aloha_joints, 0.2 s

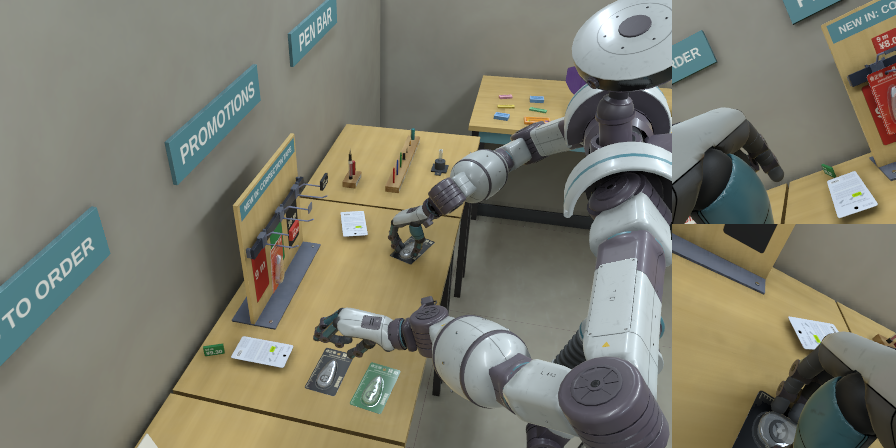R joints 42 53 -59 127 14 -90 84, 531 -215 22, 0 -1 -100, 93 -36 0, 33, tips 21 29 153, 34 82 155, 9 83 154. L joints 61 87 -82 132 -18 -45 113, 576 374 169, 54 -12 -83, -84 -15 -52, 43, tips 21 -14 153, 21 -101 155, 9 -54 93. Torso joints 545. Base. Camera 247 1332 1183, 26 -79 -56, -96 -29 -4
[1.066, 1.522, -1.427, 2.299, -0.308, -0.793, 1.969, 0.36, 0.021, -0.014, 0.153, 0.021, -0.101, 0.155, 0.009, -0.054, 0.093, 0.735, 0.923, -1.035, 2.223, 0.251, -1.568, 1.468, 0.28, 0.021, 0.029, 0.153, 0.034, 0.082, 0.155, 0.009, 0.083, 0.154, 0.545, 0.000, 0.000, 0.000]

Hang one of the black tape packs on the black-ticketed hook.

[1.068, 1.522, -1.426, 2.299, -0.306, -0.793, 1.967, 0.37, 0.021, -0.014, 0.153, 0.021, -0.102, 0.155, 0.008, -0.054, 0.093, 0.735, 0.924, -1.035, 2.225, 0.249, -1.570, 1.467, 0.15, 0.022, 0.040, 0.151, 0.033, 0.080, 0.154, 0.008, 0.079, 0.153, 0.545, 0.000, 0.000, 0.000]
